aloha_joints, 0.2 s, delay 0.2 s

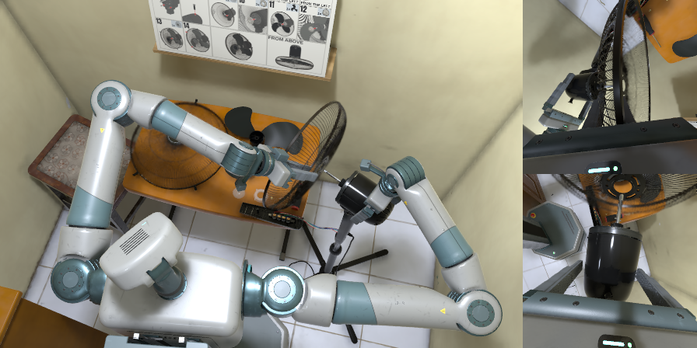R joints 95 95 -77 128 -76 94 -21, 381 -476 983, 12 15 -98, 83 -56 1, 128. L joints 109 -1 -90 115 -113 51 85, 427 -297 1057, 23 -69 -69, 77 56 -30, 24. Torso joints 626. Base. Camera -163 -246 2259, 43 6 -90, 8 -100 -3
[1.898, -0.016, -1.579, 2.008, -1.965, 0.895, 1.479, 0.19, 1.665, 1.665, -1.343, 2.240, -1.319, 1.637, -0.364, 1.00, 0.626, 0.000, 0.000, 0.000]

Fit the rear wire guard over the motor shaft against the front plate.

[1.900, -0.015, -1.579, 2.014, -1.974, 0.897, 1.484, 0.00, 1.666, 1.663, -1.341, 2.240, -1.315, 1.639, -0.361, 0.54, 0.626, 0.000, 0.000, 0.000]
